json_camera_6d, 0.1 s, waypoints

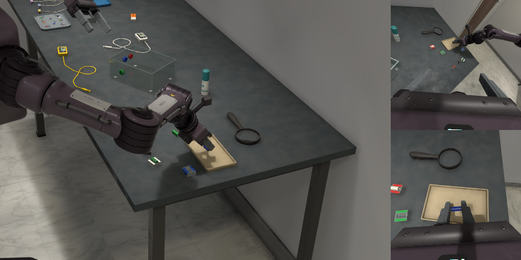R 37 43 2008, 46 50 74, 58 47 -67, 23. L -307 -322 2060, 59 80 -9, -32 13 -94, 110. Camera 1172, 4 -84 -54
{"right": {"position": [0.037, 0.043, 2.008], "rotation": [0.676, -0.734, 0.073, 0.578, 0.465, -0.671], "gripper": 0.023}, "left": {"position": [-0.307, -0.322, 2.060], "rotation": [0.742, -0.581, -0.335, -0.323, 0.128, -0.938], "gripper": 0.110}}

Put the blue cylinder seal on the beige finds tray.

{"right": {"position": [0.036, 0.053, 2.015], "rotation": [0.676, -0.734, 0.073, 0.578, 0.465, -0.671], "gripper": 0.018}, "left": {"position": [-0.307, -0.322, 2.060], "rotation": [0.741, -0.582, -0.335, -0.323, 0.129, -0.938], "gripper": 0.110}}
